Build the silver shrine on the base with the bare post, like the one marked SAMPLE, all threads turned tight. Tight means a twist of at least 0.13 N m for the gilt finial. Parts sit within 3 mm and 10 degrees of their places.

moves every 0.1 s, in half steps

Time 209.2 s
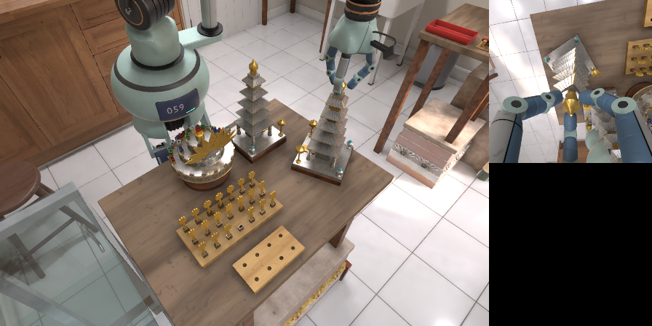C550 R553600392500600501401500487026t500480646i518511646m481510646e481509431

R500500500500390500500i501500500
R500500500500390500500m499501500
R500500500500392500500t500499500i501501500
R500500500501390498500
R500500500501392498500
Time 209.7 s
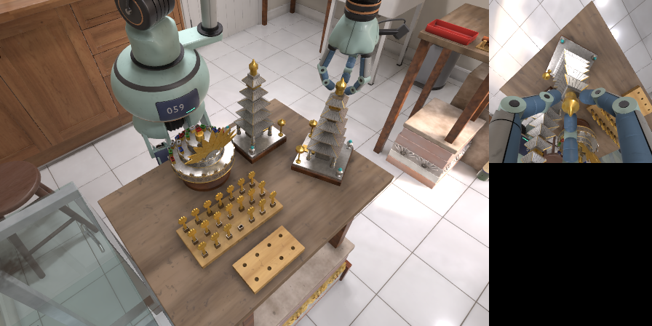C550 R553600392500600501461501408029t500478646i519511646m480511646e481509431

R500500500500392500500
R500500500500390500500
R500500500500392500500
R500500500500392500500
R500500500500392500500
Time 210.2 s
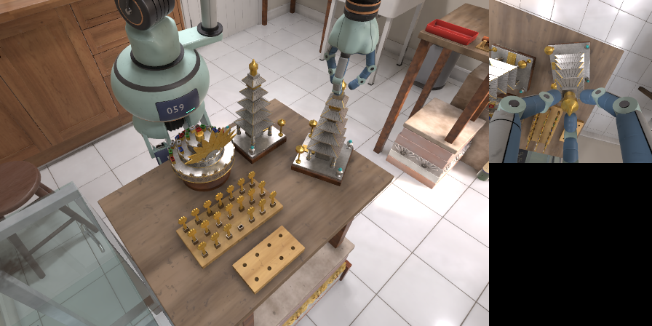C550 R553600392500600501550500413029t500478646i519512646m480511646e481509431

R500500500500392500500
R500500500500392500500
R500500500500390500500
R500500500500390500500
R500500500500390500500
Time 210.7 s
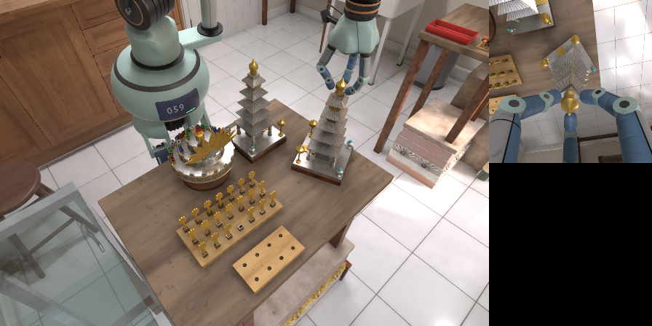C550 R553600392500600501600500508029t500478646i519512646m480511646e481509431

R500500500500390500500
R500500500500390500500
R500500500500392500500
R500500500500394500500
R500500500500392500500
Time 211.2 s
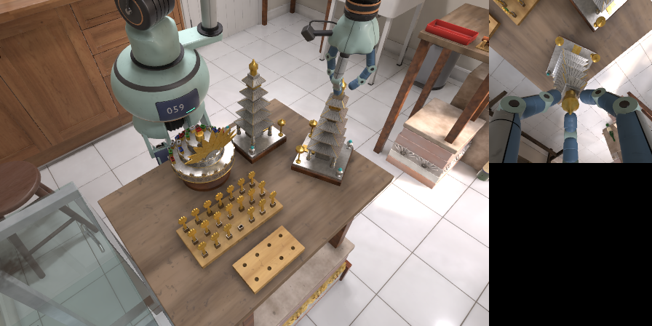C550 R553600392500600501545499589029t500478646i519512646m480511646e481509431

R500500500500390500500
R500500500500390500500
R500500500500390500500
R500500500500392500500
R500500500500400500500
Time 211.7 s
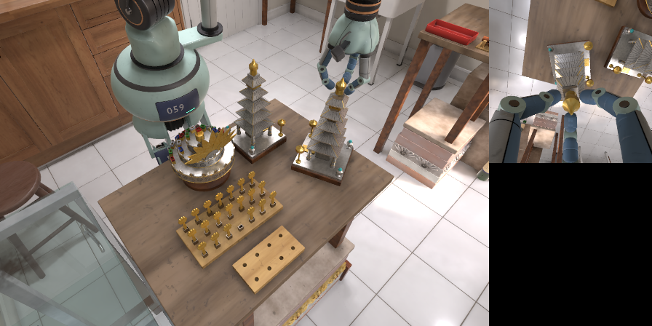C550 R553600392500600501445499584029t500478646i519512646m480511646e481509431

R500500500500438500500
R500500500500476500500
hold
hold
Rt500504500i497498500m504498500
R498500501
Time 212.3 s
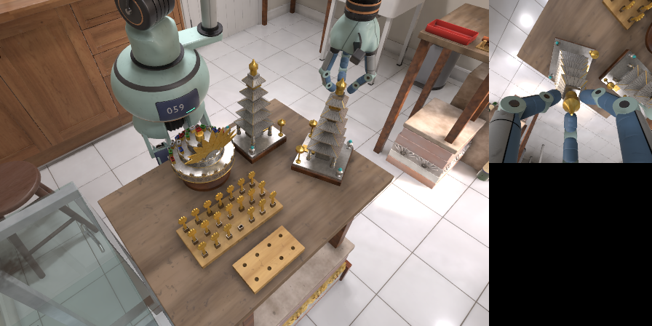C550 R553600392500600501424500565028t500478646i519511646m481511646e481509431

hold
Rt500504500i497498500m504498500
Rt500499500i497498500m504498500
R500500500500506500500i497498500m504498500
R500500500500544500500t500503499i497498499m503498499
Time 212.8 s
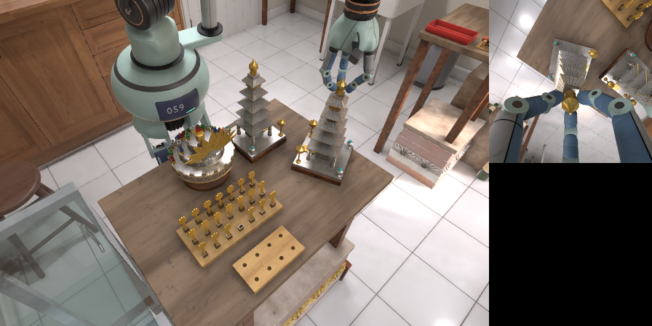C550 R553599393500600501429500570021t500480646i516509647m485509647e481508431

R500500500500582500500t500507498i493496496m507495496
R502500501500598500500t500511496i488494493m511492493
R500500500500602500500
R500500500500602500500
R500500500500604500500
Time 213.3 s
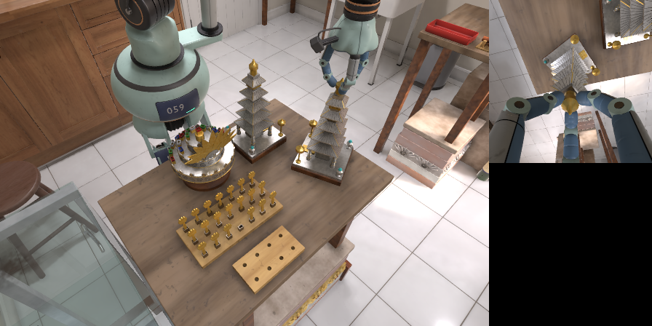C550 R553600393500600501514499599018t500482646i515508646m487509646e481508431

R500500500500604500500
R500500500500602500500
R500500500500604500500
R500500500500604500500
R499500502502602501500
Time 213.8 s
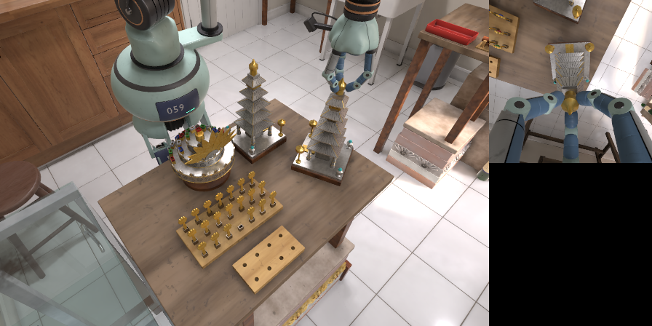C550 R553600392501600500590499544018t500482646i515508646m487509646e481508431

R499500502502602501500
R499500502500604500500
R499500502500606500500
R499500502500604500500
R499500502500602500500
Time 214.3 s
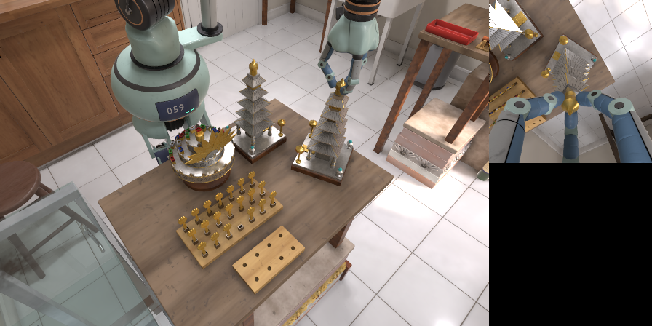C550 R553600392500600500586500450018t500483646i514509646m486509646e481508431

R499500502500602500500
R499500502500602500500
R501500502500606500500
R501500502500604500500
R501500502500604500500
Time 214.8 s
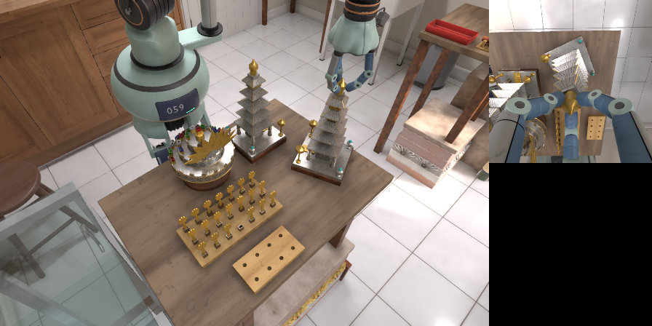C550 R553600392500600501507500400018t500483646i514509646m486509646e481509431

R501500502500604500500
R502500501500604500500
R502500501500604500500
R502500501500602500500
R502500501500604500500
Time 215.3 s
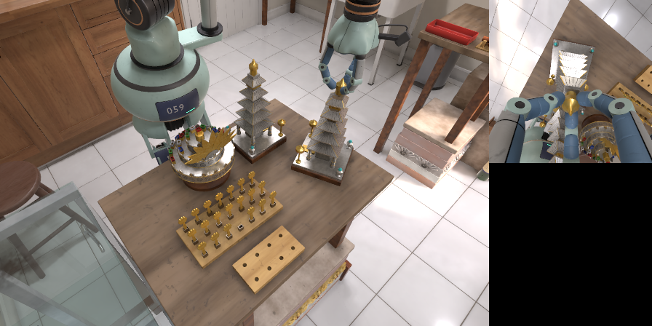C550 R553600392500600501428501430018t500483646i515509646m486510646e481509431

R502500501500604500500
R502500501498602499500
R502500501498604499500
R502500501500598500500
R500500500500560500500
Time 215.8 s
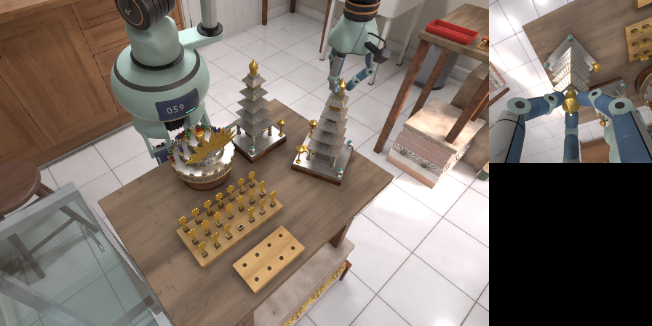C550 R553600393500600501402500519018t500483646i515509646m487510646e481509431

hold
Rt500509496i489495495m511492494
hold
Rt500507497i492496497m508494496
R500500500500496500500t500502499i497498499m503498499
R500500500500492500500t500499500i501500500m499500500
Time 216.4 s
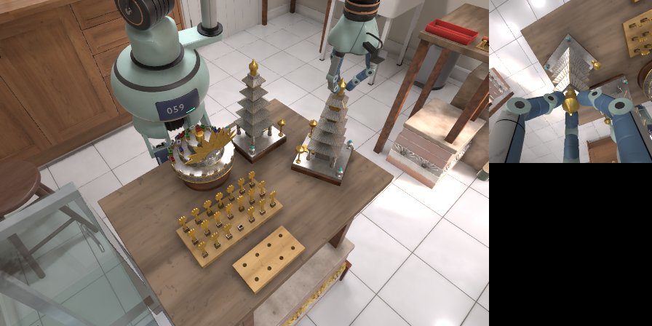C550 R553600393501600501403500526019t500483646i515510646m486510647e481508431

R500500500500490500500t500497500i503501500m497501500
R500500500500480500500t500496500i503502500m497502500
R500500500500446500500
R500500500500412500500i501500500m497501500
R500500500500394500500t500499500i501500500
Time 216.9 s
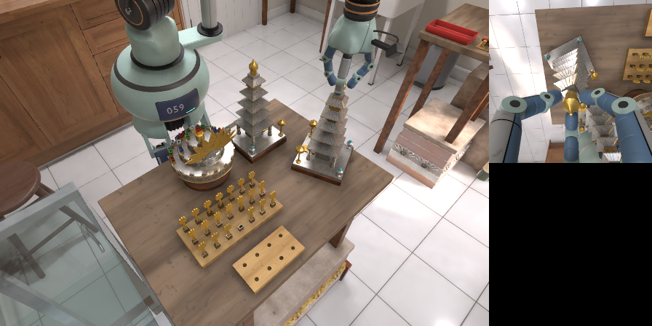C550 R553600393500600501403501476027t500478646i518511646m482512647e481508431

R500500500500392500500m498500500
R500500500500390500500
R500500500500390500500i501500500
R500500500500390500500
R500500500502390501500t500499500
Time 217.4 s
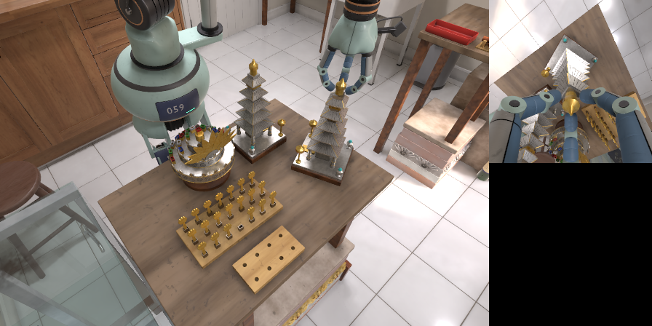C550 R553600393500600500471500404029t500478646i520511646m481512647e481508431

R500500500502390501500
R500500500500390500500
R500500500501392498500
R500500500500392500500
R500500500500390500500m499500500
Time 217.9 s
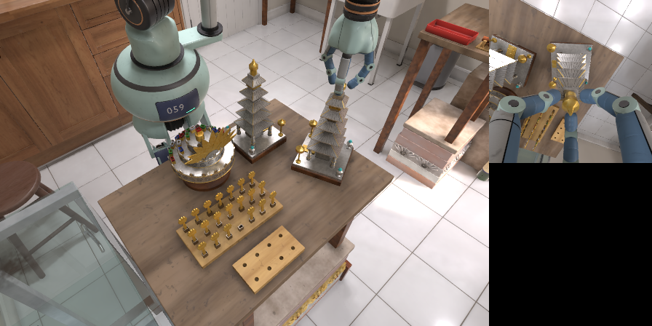C550 R553600393500600501559500419029t500477646i520511646m481512647e481508431

R500500500500392500500
R500500500500392500500
R500500500500392500500
R500500500500388500500
R500500500500390500500
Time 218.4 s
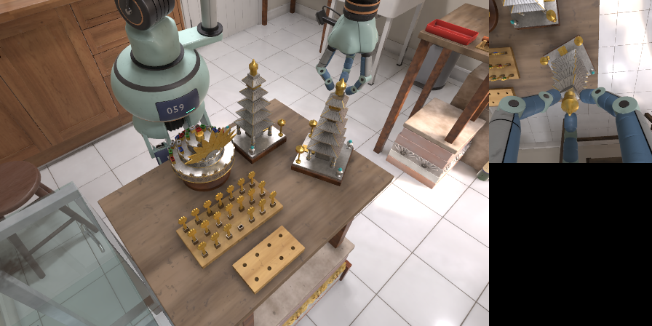C550 R553600393500600501600499510030t500477646i520511646m480512647e481508431

R500500500500392500500
R500500500500392500500
R500500500500390500500
R500500500500390500500
R500500500500390500500
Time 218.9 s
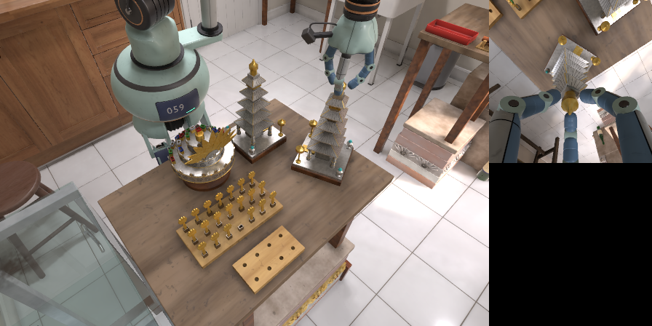C550 R553600393500600501543499590030t500477646i520511646m480512647e481508431

R500500500500390500500
R500500500500392500500
R500500500500390500500
R500500500500390500500
R500500500500398500500
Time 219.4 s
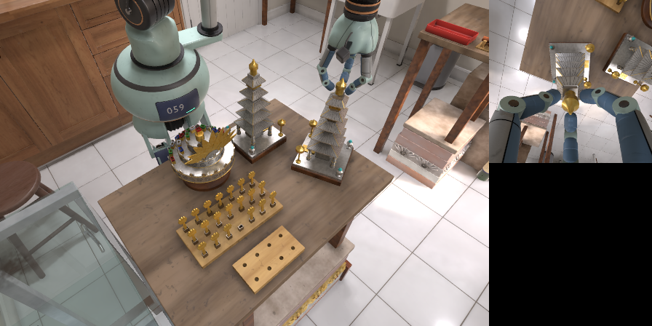C550 R553600393500600501437500577030t500477646i520511646m480512647e481509431

R500500500500438500500
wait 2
R500500500500500500500
hold
Rt500504500i496498500m504497500
hold
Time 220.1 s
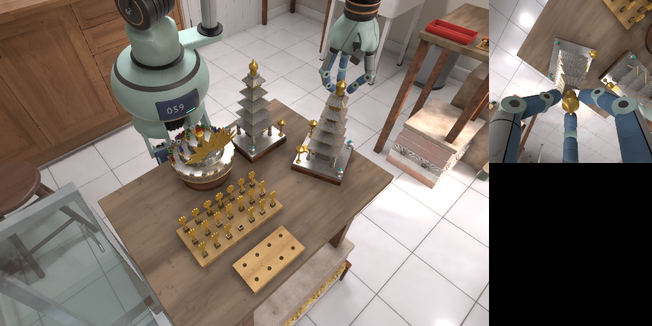C550 R553600393500600501424500564028t500478646i519511646m481511647e481509431

Rt500504500i496498500m504497500
Rt500504500i496498500m505497500
Rt500504500i499500500m505498500
Rt500499500i499499500m501500500
Rt500503498i494496497m505497497
Rt500507496i489494494m509494494
Rt500507497i490495495m509495495
hold
Ri491495496
hold
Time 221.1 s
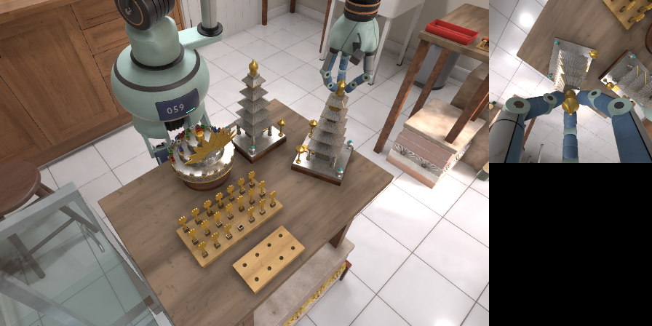C550 R553600393500600501424500565018t500482646i515509646m486508646e481509431

R500500500500508500500i490494495m509495495
R500500500500544500500t500507497
R500500500500582500500
R500500500500600500500
R500500500500602500500t500508497i488494494m510494495
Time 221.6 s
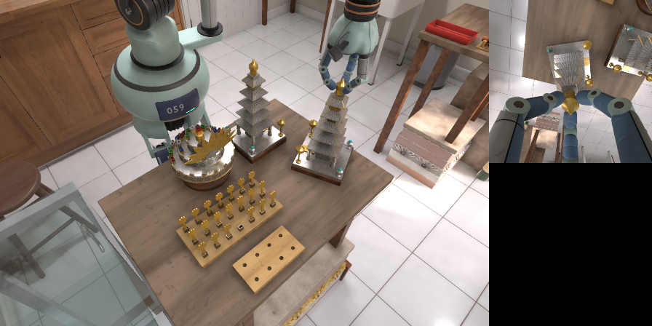C550 R553600393500600501466499594018t500482646i516508646m486508646e481509431

R500500500500602500500t500509496i487494493m511493494
R500500500500602500500i487494494
R500500500500602500500
R500500500500604500500
R500500500500604500500
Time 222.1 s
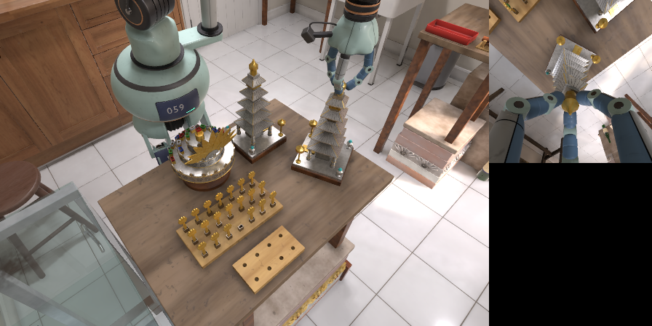C550 R553600392501600501558499582018t500482646i515508646m486507646e481509431

R499500502500606500500
R499500502500604500500
R499500502502602501500
R499500502502604501500
R499500502500604500500
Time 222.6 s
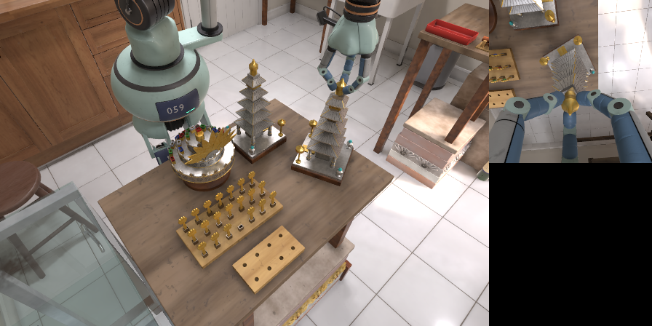C550 R553600392501600501600499498018t500482646i514508646m485507646e481509431

R499500502499604502500
R499500502500602500500
R501500502500602500500i489493494m513494494
R501500502500602500500
R501500502500604500500
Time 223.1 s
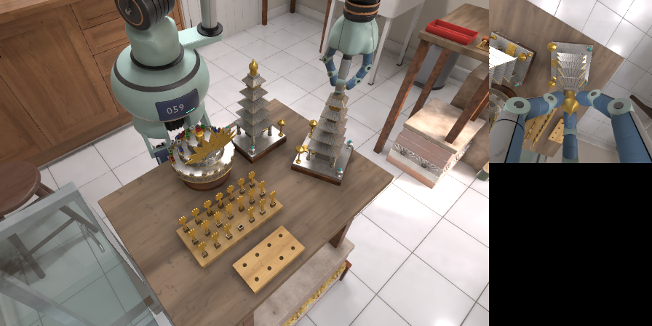C550 R553600392500600501554500416018t500483646i515509646m485508646e481509431

R501500502500604500500
R501500502500604500500
R501500502500602500500
R502500501500604500500
R502500501500602500500
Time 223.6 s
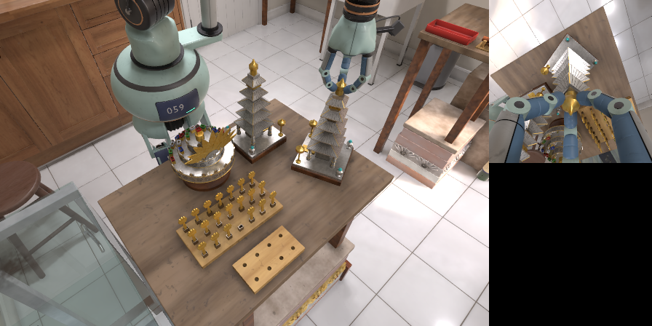C550 R553600392500600501460501408018t500483646i515509646m486508646e481509431

R502500501500604500500
R502500501500604500500
R502500501500604500500
R502500501500604500500
R502500501500604500500
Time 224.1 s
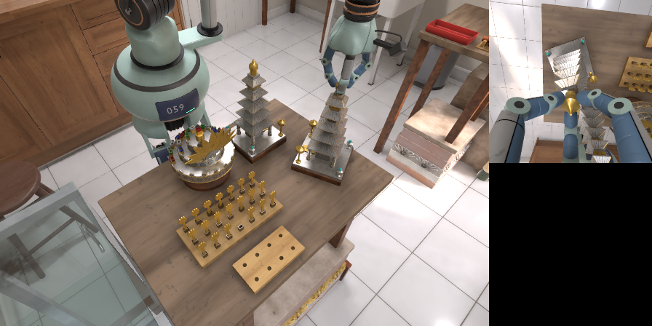C550 R553600393500600501402500482018t500483646i515509646m486508646e481509431

R502500501500594500500
R500500500500558500500
R500500500500522500500t500508497m511492494
hold
hold
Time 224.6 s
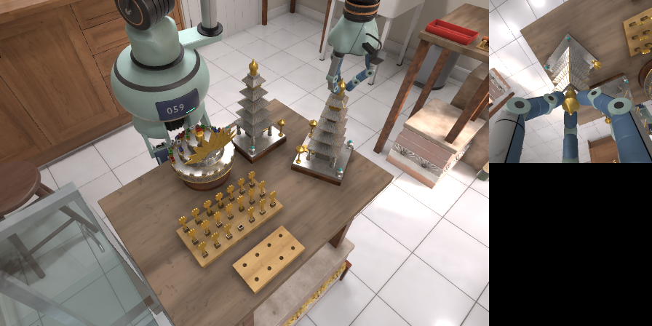C550 R553600393500600501404500528018t500483646i515508646m486508646e481509431

R500500500500496500500t500506497i490495495m509494495
R502500501500492500500t500502499i497498499m503498499
R502500501500488500500t500499500i501500500m499501500
R500500500500480500500t500497500i503501500m497502500
R500500500500446500500t500496500i503501500m497502500
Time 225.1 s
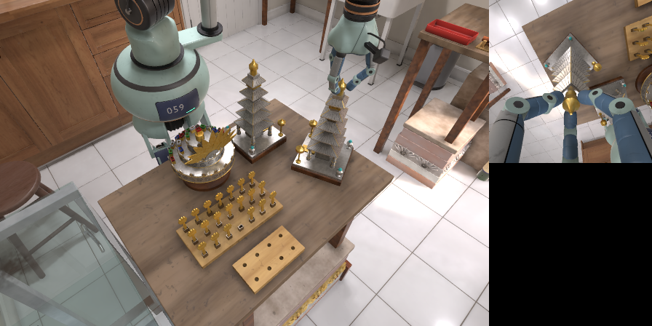C550 R553600393500600501402500518022t500481646i517510647m484509647e481509431

R501500498500412500500
R500500500500396500500t500499500m497502500
R500500500500390500500t500499500i501501500
R500500500501390498500
R500500500501392498500
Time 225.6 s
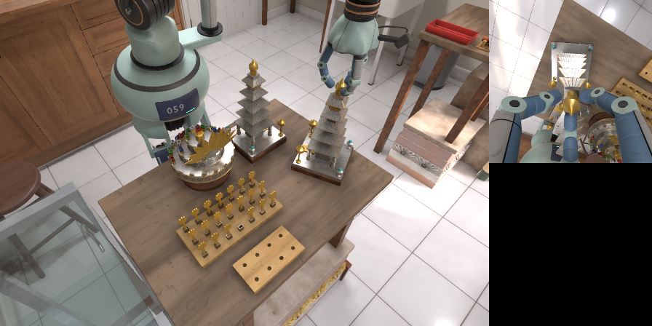C550 R553600393500600501427501431028t500478646i519511647m481511647e481509431

R500500500500390500500
R500500500500390500500
R500500500500390500500
R500500500500392500500
R500500500500392500500
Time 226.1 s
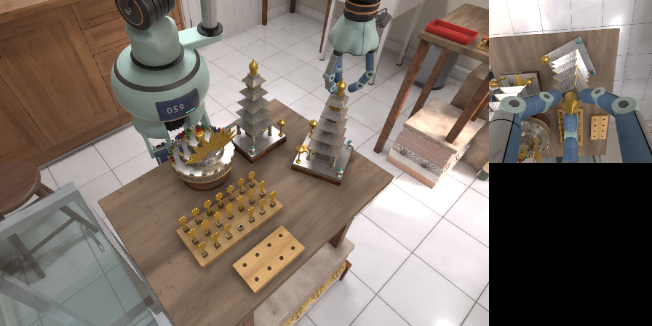C550 R553600393500600501512501401029t500478646i520511647m481511647e481509431

R500500500500390500500
R500500500500390500500
R500500500500390500500
R500500500500392500500
R500500500500392500500
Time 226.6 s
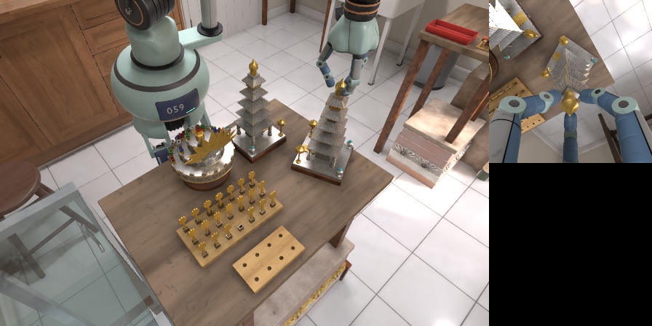C550 R553600393500600500591500459029t500478646i520511647m481511647e481508431

R500500500500392500500
R500500500500392500500
R500500500500392500500
R500500500500392500500
R500500500500392500500
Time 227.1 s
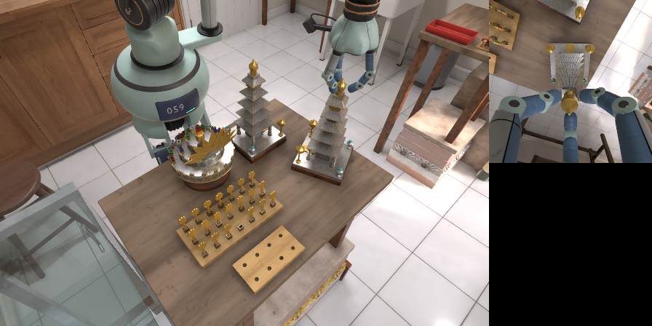C550 R553600393501600501576499565029t500478646i520511647m481511647e481508431

R500500500500390500500
R500500500500390500500
R500500500500390500500
R500500500500392500500
R500500500500390500500
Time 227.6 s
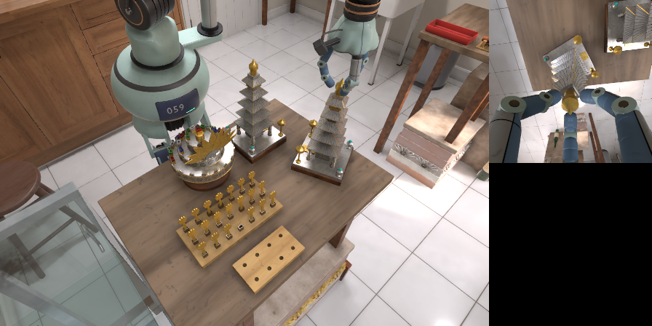C550 R553600393500600501483499599029t500478646i520511647m481511647e481509431

R500500500500390500500
R500500500500400500500
R500500500500438500500
hold
hold
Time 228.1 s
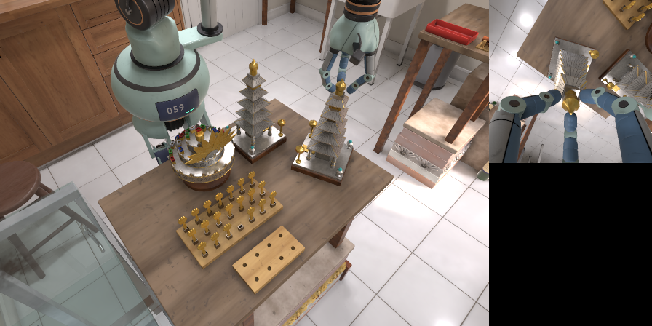C550 R553600393500600501424500565029t500478646i520511647m481511647e481509431

hold
Rt500504501i495497500m504497500
hold
Rt500505500i495497500m504497500
Rt500506500i499500500m505498500
Rt500501499m505498500
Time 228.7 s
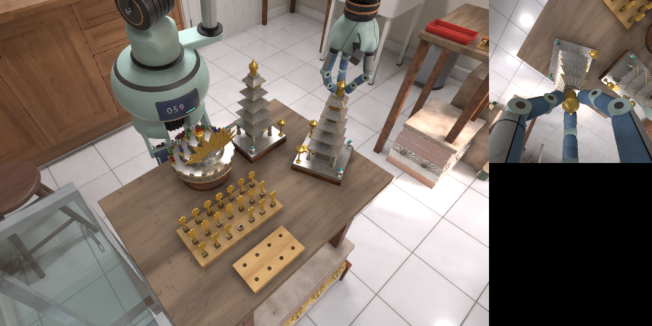C550 R553600393500600501424500565020t500482648i517510648m485509647e481509431

Rt500502499i496498498m502499499
Rt500506497i490494496m506496496
Rt500509496i488493494m508495494
hold
Ri490494495m508496496
R500500500500522500500t500507497
R500500500500564500500
R500500500500594500500
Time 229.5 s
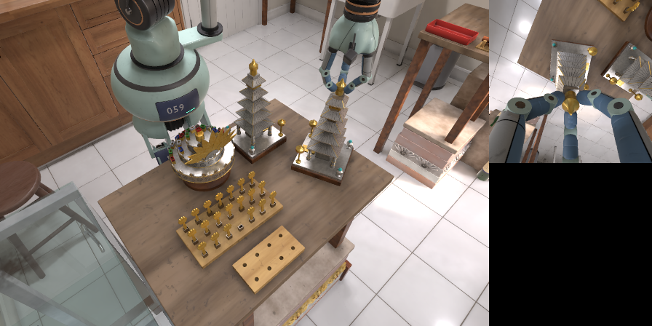C550 R553600393500600501440499580018t500483647i515509647m486508646e481509431

R500500500500602500500t500508497i489494495m509494496
R499500502500602500500t500509496i488493494m510494495
R499500502500604500500t500510495i487492493m511493494
R500500500500604500500t500511495
R500500500500602500500
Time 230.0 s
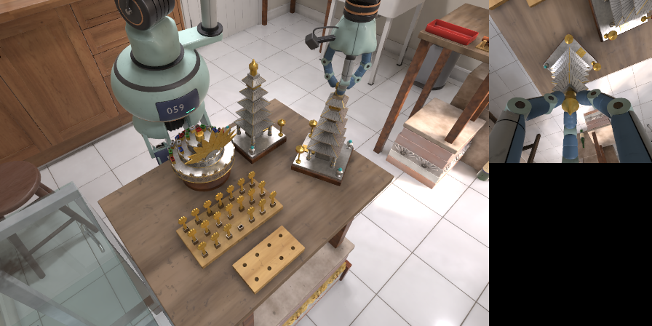C550 R553600393500600501523499597018t500483647i515508647m486508646e481509431

R499500502500602500500
R499500502500604500500
R499500502500604500500
R499500502500604500500
R499500502502606501500
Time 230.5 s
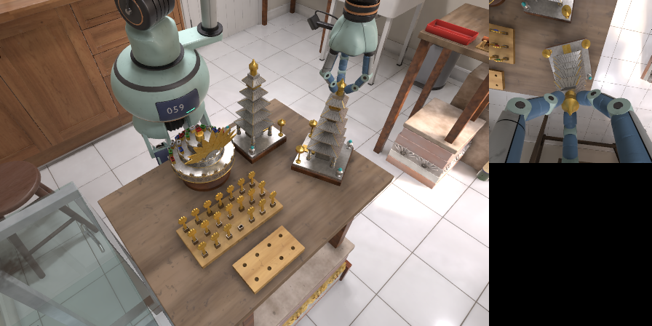C550 R553600392501600500596499526018t500483647i515508647m486508646e481508431

R499500502502604501500
R501500502500604500500
R501500502500604500500
R501500502500602500500
R501500502500602500500
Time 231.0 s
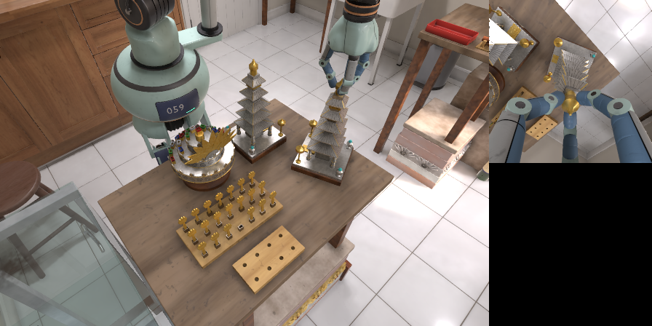C550 R553600392501600501581500442018t500483646i515509647m485508646e481509431

R501500502500602500500
R501500502500604500500
R501500502500604500500
R501500502500602500500
R501500502500604500500m512492493
